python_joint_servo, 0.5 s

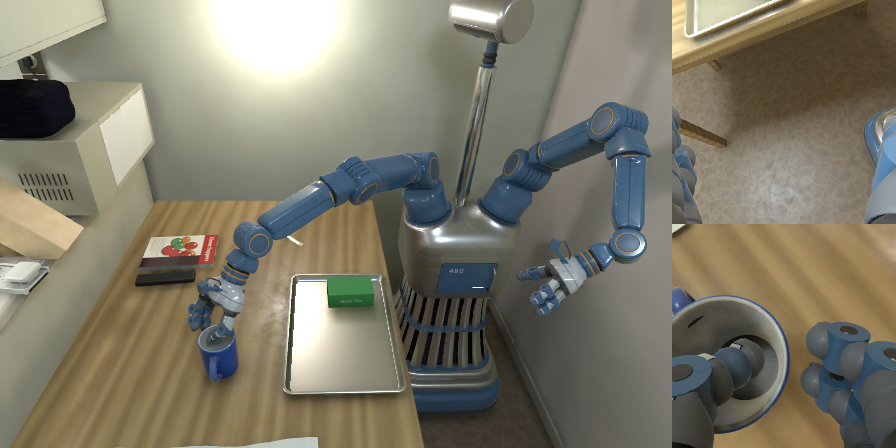R joints 31 57 -43 39 37 35 69, 564 -730 98, 49 -45 -75, -68 -73 0, 23, tips 0 -23 116, 15 22 117, -15 22 117. L joints -5 37 -8 99 48 58 -49, 494 19 139, -2 -81 -58, -96 18 -22, 115, tips 0 72 116, 15 -71 117, -15 -71 117. Torso joints 37. Camera 1251 -489 833, -83 4 -56, 4 100 2
right.servo_j([0.535, 0.995, -0.749, 0.684, 0.653, 0.611, 1.211])
right.gripper.move(0.023)
right.move_thumb(0.000, -0.023, 0.116)
right.move_index(0.015, 0.022, 0.117)
right.move_middle(-0.015, 0.022, 0.117)
left.servo_j([-0.093, 0.638, -0.134, 1.726, 0.836, 1.011, -0.857])
left.gripper.move(0.115)
left.move_thumb(0.000, 0.072, 0.116)
left.move_index(0.015, -0.071, 0.117)
left.move_middle(-0.015, -0.071, 0.117)
torso.move(0.037)

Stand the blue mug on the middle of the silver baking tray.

right.servo_j([0.546, 1.016, -0.740, 0.673, 0.658, 0.598, 1.208])
right.gripper.move(0.006)
right.move_thumb(0.000, -0.014, 0.116)
right.move_index(0.015, 0.013, 0.117)
right.move_middle(-0.015, 0.013, 0.118)
